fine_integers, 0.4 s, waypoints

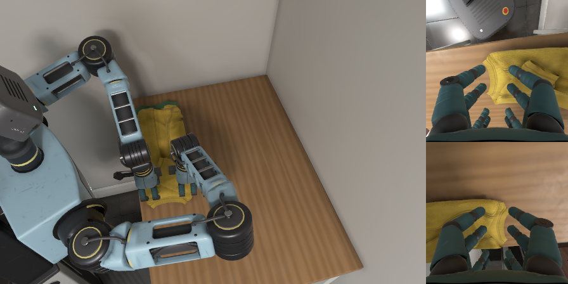R 376 -114 70, -4 2 -100, -53 -85 0, 37, tips 19 -27 131, 19 27 132, -19 27 131, -19 -26 131. L 280 -52 70, 4 -2 -100, 56 83 0, 37, tips 19 27 131, 19 -27 131, -19 -27 131, -19 27 132. Base. Camera 114 -547 1033, 38 43 -82, 76 -65 1
37598,-11410,7001,-30090,8702,697,3706,1891,-2674,13137,1857,2653,13160,-1857,2677,13115,-1857,-2640,13087,27994,-5233,6992,9037,29654,-199,3685,1854,2653,13079,1857,-2652,13117,-1857,-2706,13111,-1857,2651,13151,0,0,0

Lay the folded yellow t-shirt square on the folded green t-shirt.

36750,-11410,2025,-30074,8471,841,3725,1895,-2676,13138,1857,2584,13103,-1857,2711,13120,-1857,-2620,13113,27535,-5849,2041,8412,29742,-178,3655,1853,2660,13075,1857,-2692,13117,-1857,-2729,13111,-1857,2641,13157,4,-1,1
